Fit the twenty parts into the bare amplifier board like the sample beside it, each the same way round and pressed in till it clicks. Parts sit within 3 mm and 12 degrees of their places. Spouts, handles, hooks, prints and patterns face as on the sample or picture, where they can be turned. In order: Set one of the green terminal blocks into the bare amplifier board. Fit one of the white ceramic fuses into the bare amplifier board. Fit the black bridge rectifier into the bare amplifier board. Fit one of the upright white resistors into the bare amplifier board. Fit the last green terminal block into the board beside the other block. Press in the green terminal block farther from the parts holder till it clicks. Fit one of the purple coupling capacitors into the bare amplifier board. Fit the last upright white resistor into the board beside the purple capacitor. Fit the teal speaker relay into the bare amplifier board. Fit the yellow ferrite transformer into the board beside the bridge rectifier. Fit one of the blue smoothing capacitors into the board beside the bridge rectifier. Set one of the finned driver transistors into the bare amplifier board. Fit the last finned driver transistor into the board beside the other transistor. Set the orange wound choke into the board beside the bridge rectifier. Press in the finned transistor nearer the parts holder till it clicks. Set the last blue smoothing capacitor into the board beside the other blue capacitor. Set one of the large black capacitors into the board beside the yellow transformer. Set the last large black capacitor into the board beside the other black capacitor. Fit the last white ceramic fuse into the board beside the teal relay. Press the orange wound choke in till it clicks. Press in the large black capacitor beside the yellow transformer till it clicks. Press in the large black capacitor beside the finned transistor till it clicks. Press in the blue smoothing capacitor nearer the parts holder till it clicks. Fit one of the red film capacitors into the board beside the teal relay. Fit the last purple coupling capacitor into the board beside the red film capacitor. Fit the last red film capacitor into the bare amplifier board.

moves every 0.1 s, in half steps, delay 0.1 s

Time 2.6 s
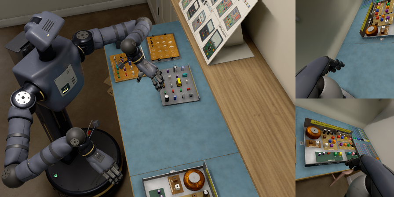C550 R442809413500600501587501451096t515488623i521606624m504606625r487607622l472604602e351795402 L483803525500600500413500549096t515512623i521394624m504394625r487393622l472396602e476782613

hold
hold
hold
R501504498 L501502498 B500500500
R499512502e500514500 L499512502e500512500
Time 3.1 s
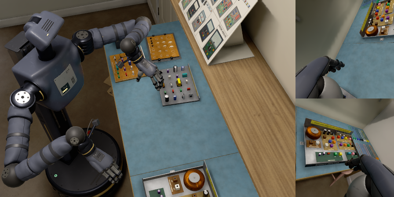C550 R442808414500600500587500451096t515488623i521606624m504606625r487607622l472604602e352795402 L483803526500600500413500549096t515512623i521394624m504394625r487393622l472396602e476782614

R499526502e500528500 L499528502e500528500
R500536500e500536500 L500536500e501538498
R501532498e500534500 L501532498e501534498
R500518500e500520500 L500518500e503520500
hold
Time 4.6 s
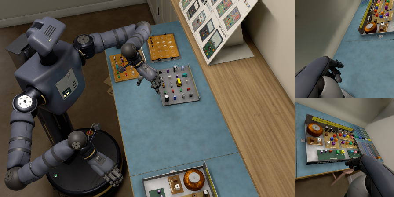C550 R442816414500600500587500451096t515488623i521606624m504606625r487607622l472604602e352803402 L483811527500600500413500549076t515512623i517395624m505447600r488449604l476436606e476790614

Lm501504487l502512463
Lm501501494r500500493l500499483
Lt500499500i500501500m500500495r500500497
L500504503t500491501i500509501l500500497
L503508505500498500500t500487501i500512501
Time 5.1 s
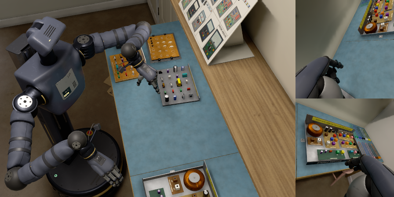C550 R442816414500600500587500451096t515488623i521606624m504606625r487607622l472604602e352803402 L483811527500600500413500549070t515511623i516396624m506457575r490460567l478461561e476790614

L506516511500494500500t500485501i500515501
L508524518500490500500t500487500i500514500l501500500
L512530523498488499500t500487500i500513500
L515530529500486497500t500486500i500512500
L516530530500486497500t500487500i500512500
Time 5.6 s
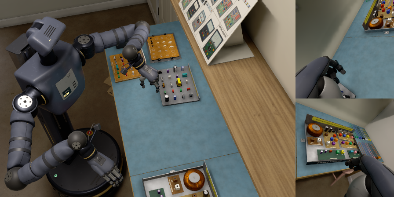C550 R442816414500600500587500451096t515488623i521606624m504606625r487607622l472604602e352803402 L485817531501600499409501541038t515490624i516418625m506456574r490460566l479461560e474792618

L516530530498484499500t500490500i500512500
L516530530500484500500t500491500i500512500
L516530530501486498500t500492500i500504500
L516530530500486497500t500493500i499505500
L516532530498484499500t500497499i500506499
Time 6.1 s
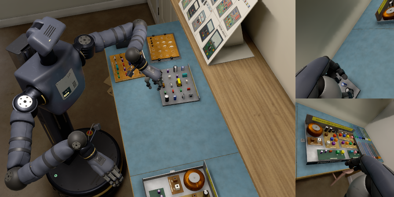C550 R442816414500600500587500451096t515488623i521606624m504606625r487607622l472604602e352803402 L490825540502600500404502528015t515475624i516433625m506457574r490460566l479461560e469795625

L515530529500484500500t501487496i502517495m500500497r500499498l500500498
L515530529501486498500t500496499i500504499m500499500r500499500l500499500
L516530530500486497500t501487497i502510497m500500498r500500498l500500498
L516530530500484497500t499505502i498491503m500500502r500500501l500500501
L516530530500484500500
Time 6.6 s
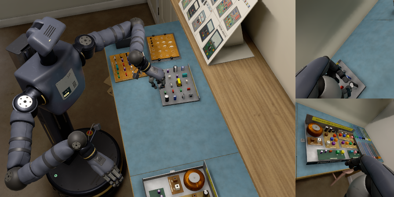C550 R442816414500600500587500451096t515488623i521606624m504606625r487607622l472604602e352803402 L495834548504600500401504513000t516463622i517445623m506456573r490460565l479461558e465797632

L516530530500484500500
L516530530500486497500
L516530530500486497500
L515530529501484498500i500499500
L515530529501484498500
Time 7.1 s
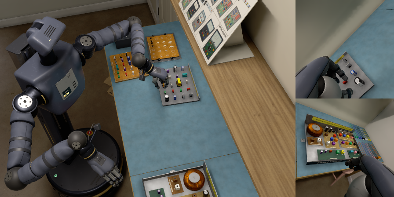C550 R442816414500600500587500451096t515488623i521606624m504606625r487607622l472604602e352803402 L499843556505600500400505499009t515471624i515436625m506456574r490460566l478461559e461798636

L516530530500486497500
L516530530500486497500
L513530527500486500500
L511530520500488500500
L508534515501492498500
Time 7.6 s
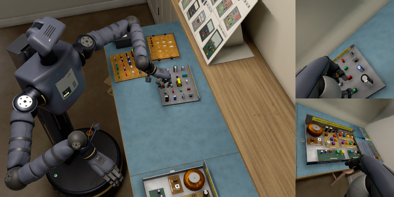C550 R442816414500600500587500451096t515488623i521606624m504606625r487607622l472604602e352803402 L503851564506600501401506485010t515471624i515436625m506456574r490460566l478461559e458799639

L505536510501496498500
L502530504
L502522501500498500500e504502495
L500514500e504496498
hold
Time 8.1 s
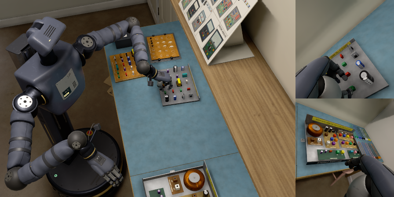C550 R442816414500600500587500451096t515488623i521606624m504606625r487607622l472604602e352803402 L505859566506600502402506481010t515471624i515436625m506456574r490460566l478461559e458800639

hold
L499500502
L498510506
L495520509
L496524507
L496526505
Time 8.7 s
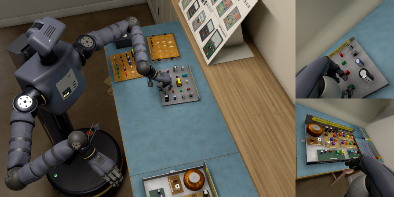C550 R442816414500600500587500451096t515488623i521606624m504606625r487607622l472604602e352803402 L504862567506600502402506481010t515471624i515436625m506456574r490460566l478461559e457800639

L499520502
L500512500t500496500i500504500
Lt500495500i500505500
hold
Lt500496500i500505500
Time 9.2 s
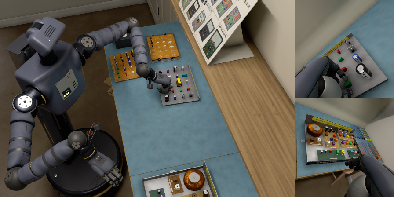C550 R442816414500600500587500451096t515488623i521606624m504606625r487607622l472604602e352803402 L504866567506600502402506482006t515469624i515439626m506456574r490460566l478461559e457801639

Lt500496500i500505500
Lt500496500i500505500
Lt500495500i501506500
Lt501495499i501506498
Lt502487495i503514494m500500497r500500498l501500498
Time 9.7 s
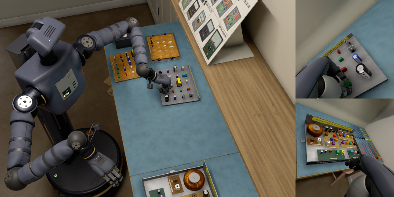C550 R442816414500600500587500451096t515488623i521606624m504606625r487607622l472604602e352803402 L504866567506600502402506482000t515465625i516443626m506456574r490460566l478461559e457801639

Lt503479491i504521489r500500497
Lt503477490i504522489m500500497l501500497
L500494500i503522490m500500497r500500497
L500484500m500500497r500500497l501500498
L500474500m500500497l501500498
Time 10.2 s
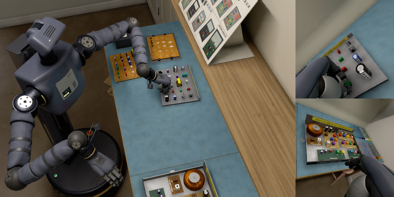C550 R442816414500600500587500451096t515488623i521606624m504606625r487607622l472604602e352803402 L504865567506600502402506481000t515463624i517445625m506456571r490460563l479461557e457801639

L500466500t503479492m500500497r500500497l500500498
L502448507
L501430520t504479492m500500497r500499497l500500498
L502420544
L502424568m500500497r500499498l500499498
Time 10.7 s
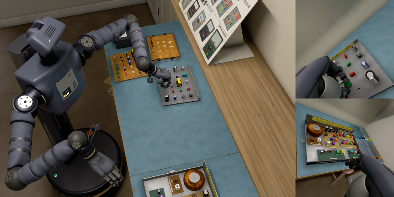C550 R442816414500600500587500451096t515488623i521606624m504606625r487607622l472604602e352803402 L504853569506600502402506481000t514463624i518445626m506456566r490460559l479461554e455797642

L502444592
L500464609
L495482615t505479492m500499499r499499499l500499499
L490494616e394454540
L485500614e394458530
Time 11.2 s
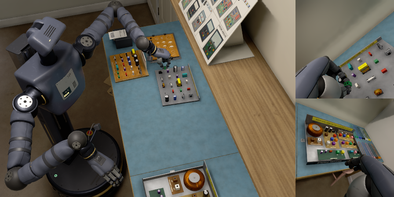C550 R442816414500600500587500451096t515488623i521606624m504606625r487607622l472604602e352803402 L504840595506600502402507481000t514463624i518445626m506456563r490459557l478459552e432782657

L481500613r500499499l500499499
L474500612
L468500610500498500500
L464500609
L461500606e419470493
